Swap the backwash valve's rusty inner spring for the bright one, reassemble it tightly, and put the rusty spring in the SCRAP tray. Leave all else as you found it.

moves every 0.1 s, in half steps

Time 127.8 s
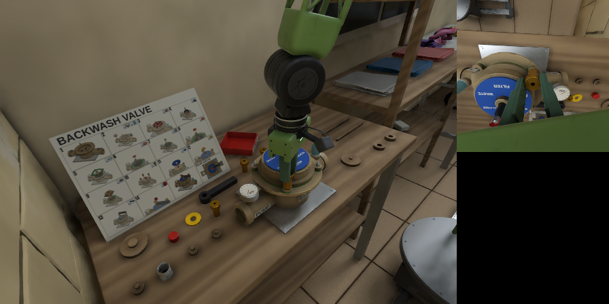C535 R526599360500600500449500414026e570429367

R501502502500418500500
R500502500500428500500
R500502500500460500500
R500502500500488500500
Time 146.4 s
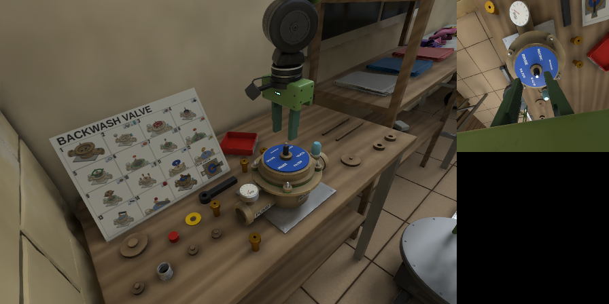C535 R528583379500600500443500582041e578416382

R509592516500490500500
R503568507500494500500
R501542502500498500477
R502518499
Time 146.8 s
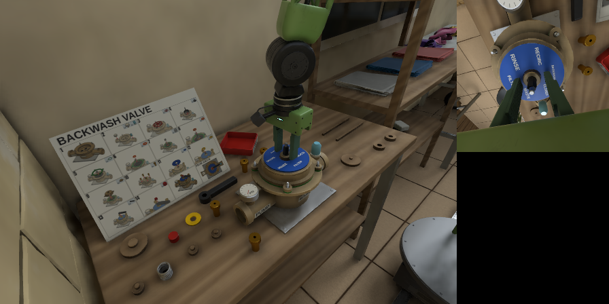C535 R529599381500600500439500579039e570427383

hold
hold
hold
hold
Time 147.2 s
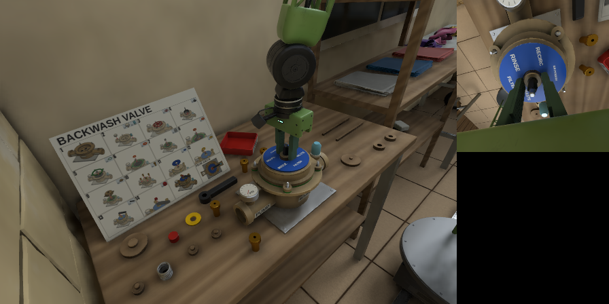C535 R529599381500600499439500579031e570428383

hold
hold
R498480501
R497456499
R500436500
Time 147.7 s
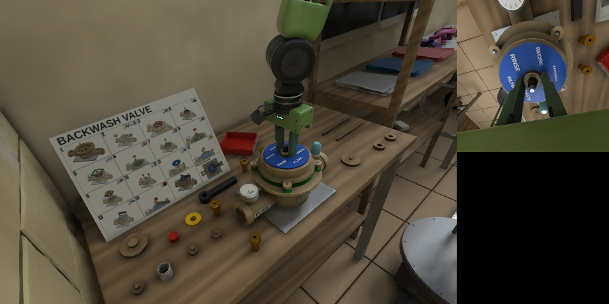C535 R529595381500600499439501579031e572424384

R500428500
R500424500
R501426502
R503436516
